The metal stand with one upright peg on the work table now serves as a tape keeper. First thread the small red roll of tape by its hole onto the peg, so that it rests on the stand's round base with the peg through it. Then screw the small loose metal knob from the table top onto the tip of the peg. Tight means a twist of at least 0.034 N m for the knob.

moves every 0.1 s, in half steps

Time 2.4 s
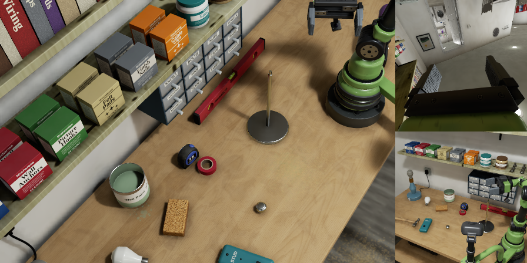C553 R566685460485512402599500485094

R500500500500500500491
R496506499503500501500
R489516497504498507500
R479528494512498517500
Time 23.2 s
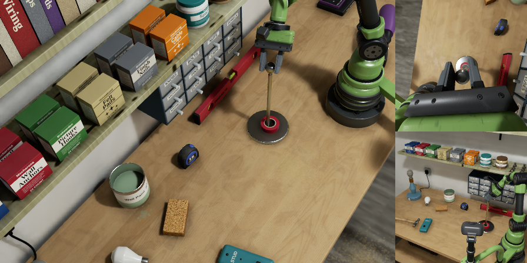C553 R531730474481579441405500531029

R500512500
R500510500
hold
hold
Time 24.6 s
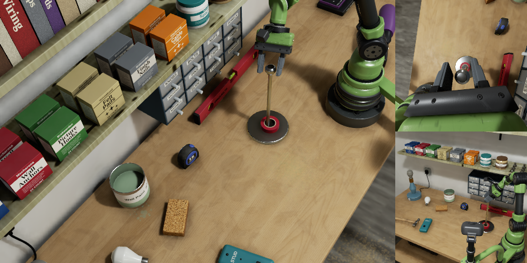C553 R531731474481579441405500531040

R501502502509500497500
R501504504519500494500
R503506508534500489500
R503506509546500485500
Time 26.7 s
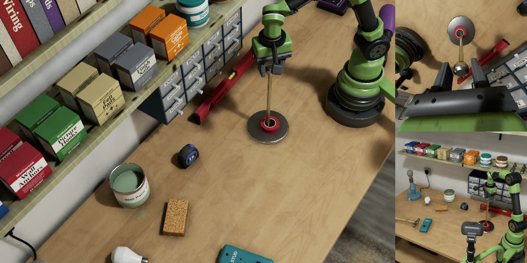C553 R532733478500600500404500471040

R500500500500384500500
R500500500500386500500
R500500500500394500500
R500500500500406500500
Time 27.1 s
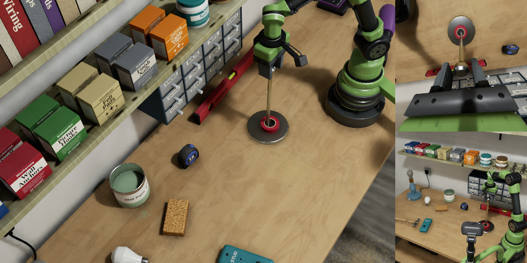C553 R532733478500600500443500418040

R500500500500438500500
R500500500500468500500
hold
hold
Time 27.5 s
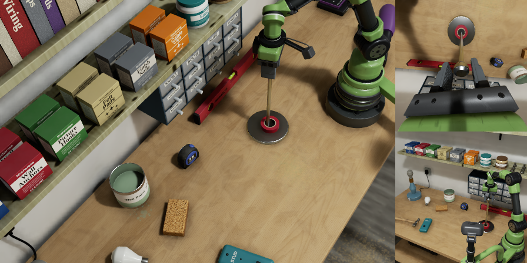C553 R532733478500600500468500405040

hold
R500500500500500500484
hold
hold
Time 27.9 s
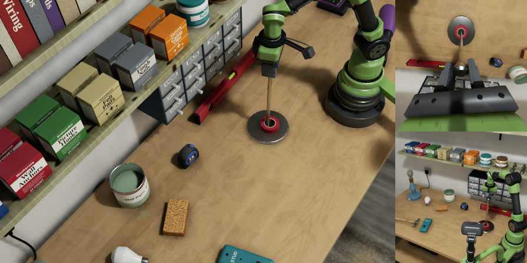C553 R532733478500600500468500405029

hold
R500500500500506500500
R500500500500534500500
R500502500500570500500
R500502500500604500500
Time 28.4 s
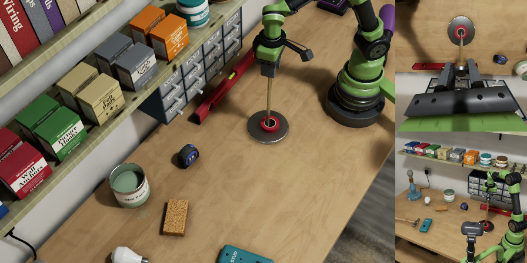C553 R532733478500600500453500412029

R500502500500622500500
R500502500500632500500
R500504500500636500500
R500504500500638500500
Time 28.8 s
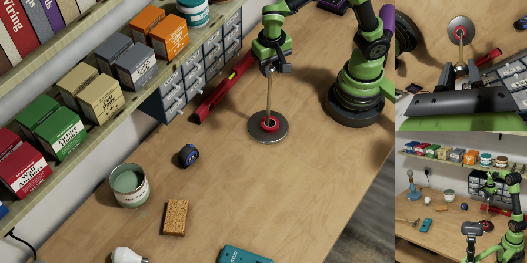C553 R532733478500600500405500468029

R500504500500638500500
R500504500500636500500
R500504500500636500500
R500504500500636500500
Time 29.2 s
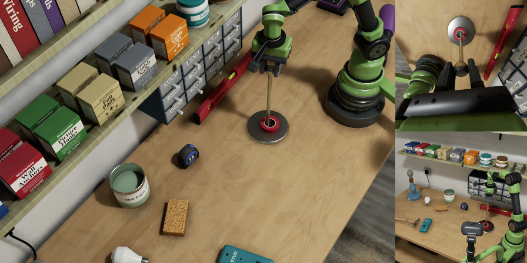C553 R532733478500600500412500547029

R500504500500638500500
R500504500500638500500
R500504500500638500500
R500504500500638500500
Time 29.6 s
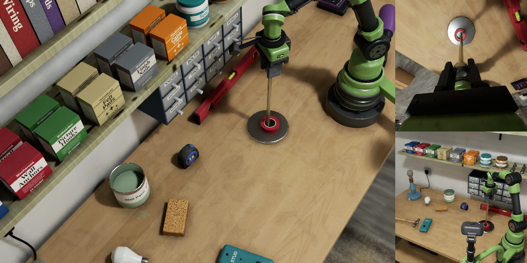C553 R532733478500600500474500597029

R500504500502638499500
R500504500502636499500
R500504500502636499500
R500504500502636499500
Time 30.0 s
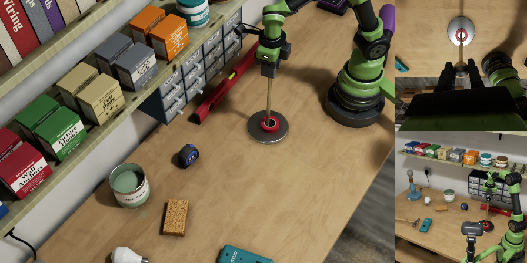C553 R532733478500600500552500585029

R500504500502638499500
R501504502500638500500
R501504502500638500500
R501504502500636500500
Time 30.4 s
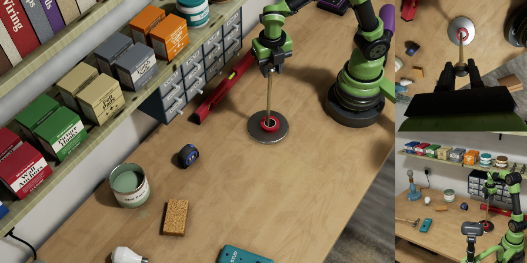C553 R532733478499600500598501520029

R501504502501636497500
R501504502499636498500
R501504502500638500500
R501504502500638500500
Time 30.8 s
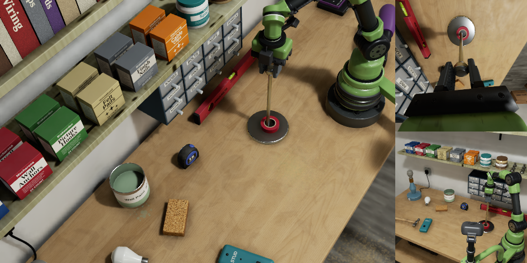C553 R532733478499600500582500443029

R501504502499636498500
R501504502499626498500
R501504502499610498500
R500504500499572498500
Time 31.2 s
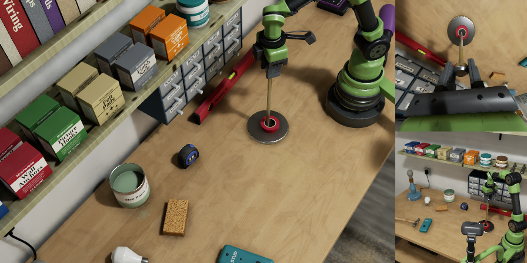C553 R532734478500600500520500402029

R500502500500536500500
R500502500500512500500
hold
hold
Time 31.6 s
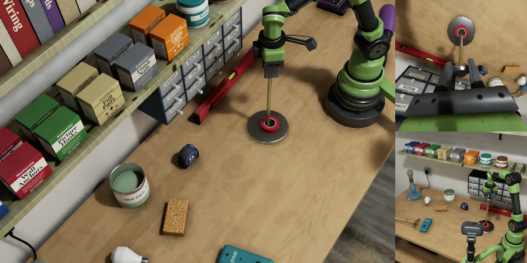C553 R532734478500600500504500400029

R500502500500496500511
R500502500500488500500
R500502500500464500500
R500502500500436500500
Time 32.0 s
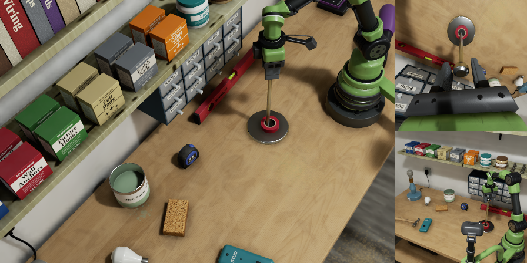C553 R532734478500600500510500401040

R500500500500406500500
R500500500500384500500
R500500500500374500500
R500500500500370500500
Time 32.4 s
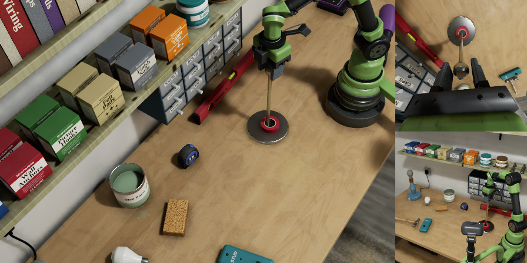C553 R532734478500600500566500425040

R501500502500368500500
R501500502499368498500
R500500500499368498500
R500500500500370500500
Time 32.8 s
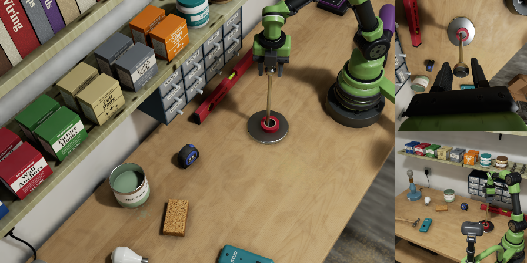C553 R532734478500600500600500493040

R500500500500370500500
R500500500500368500500
R500500500500368500500
R500500500500368500500
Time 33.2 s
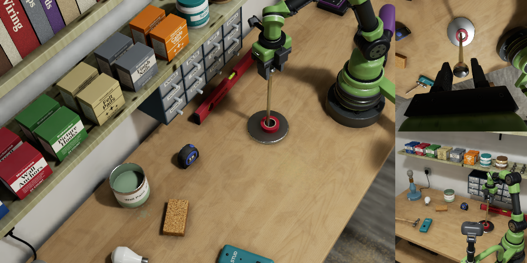C553 R532734478500600500576500565040

R500500500500370500500
R500500500500370500500
R500500500500368500500
R500500500500368500500
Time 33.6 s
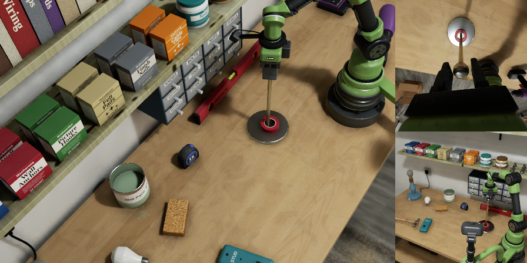C553 R532734478500600500508500600040

R500500500500368500500
R500500500500370500500
R500500500500370500500
R500500500500370500500
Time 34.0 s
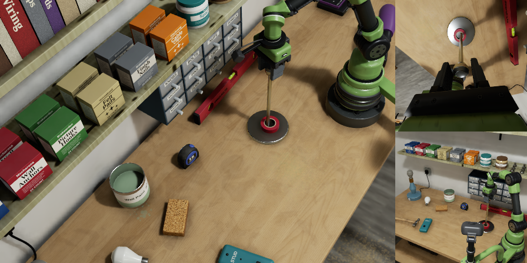C553 R532734478500600500436500577040

R500500500500368500500
R500500500500368500500
R500500500500368500500
R500500500500370500500
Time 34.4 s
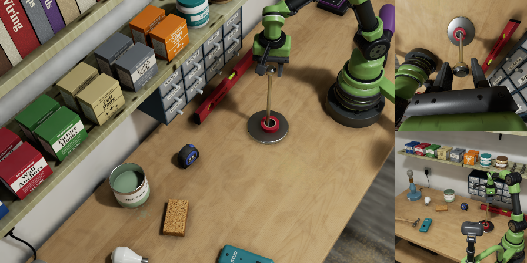C553 R532734478500600500400500509040

R500500500500370500500
R500500500500370500500
R500500500500378500500
R500500500500394500500
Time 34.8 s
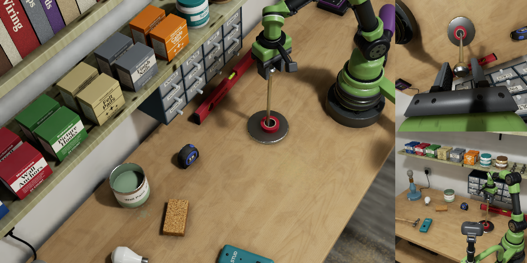C553 R532734478500600500422500438040

R500500500500430500500
hold
hold
hold
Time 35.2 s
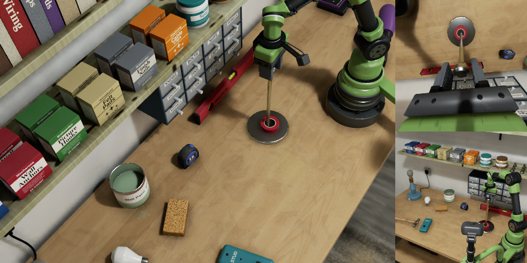C553 R532734478500600500445500417040

hold
R500500500500502500484
R500500500500510500500
R500500500500534500500
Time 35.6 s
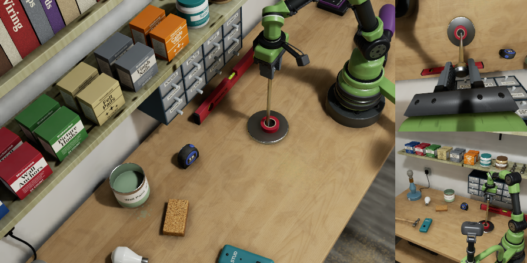C553 R532734478500600500442500419029

R500500500500564500500
R500500500500594500500
R500500500500614500500
R500500500502626499500
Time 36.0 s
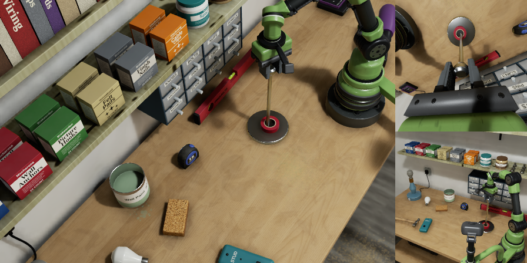C553 R532734478500600500408500461029

R500500500502630499500
R500500500502630499500
R500500500500630500500
R500500500500632500500
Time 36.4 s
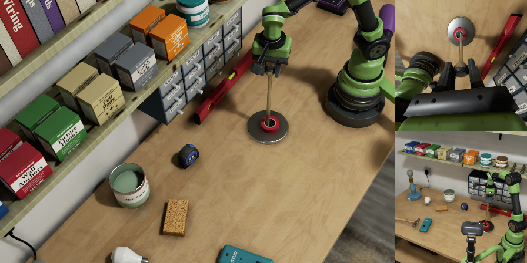C553 R532734478500600500407500537029

R500500500500632500500
R500500500502632499500
R500500500502630499500
R500500500500630500500
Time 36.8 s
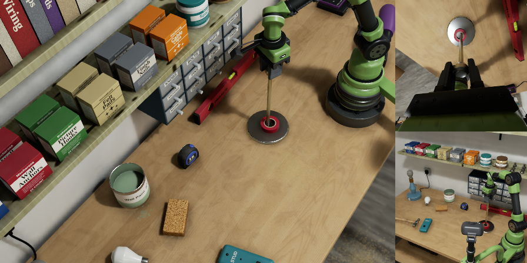C553 R532734478500600500460500592029

R500500500500630500500
R500500500500632500500
R500500500500632500500
R500500500500630500500
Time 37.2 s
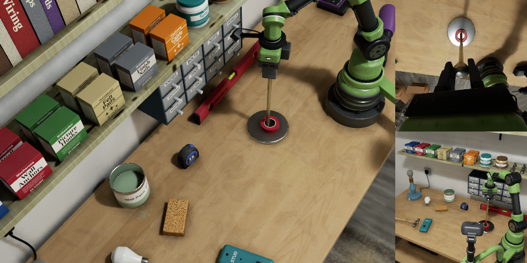C553 R532734478500600500536500593029

R500500500500630500500
R500500500500630500500
R500500500500632500500
R500500500500632500500
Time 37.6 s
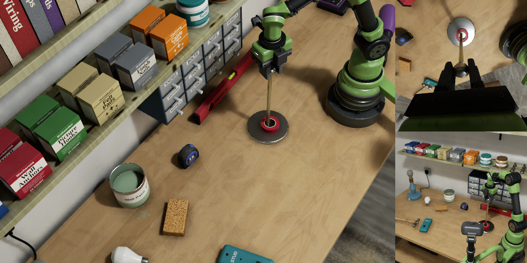C553 R532734478500600500591500542029

R500500500500632500500
R500500500500630500500
R500500500500630500500
R500500500500630500500
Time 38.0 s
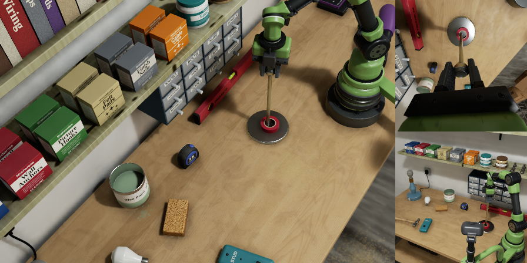C553 R532735478500600500594500466029

R500500500500632500500
R500500500500632500500
R500500500500630500500
R500500500500620500500
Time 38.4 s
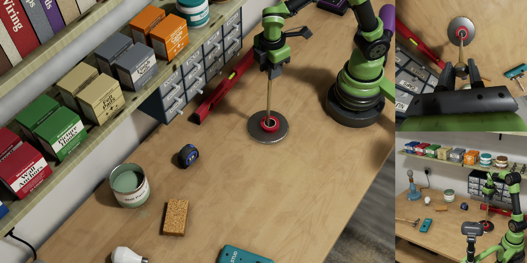C553 R532735478500600500543500410029

R500500500500604500500
R500500500500568500500
R500500500500534500500
hold
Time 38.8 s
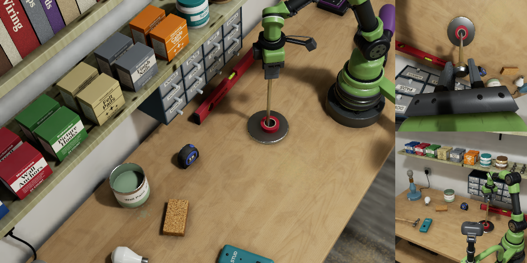C553 R532735478500600500506500400029

hold
hold
R500500500500498500511
R500500500500492500500
R500500500500466500500
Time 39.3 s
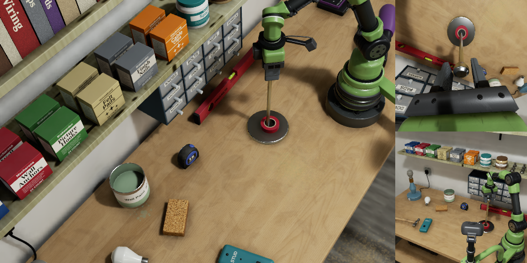C553 R532735478500600500507500400040

R500500500500438500500
R500500500500406500500
R500500500500386500500
R500500500500376500500
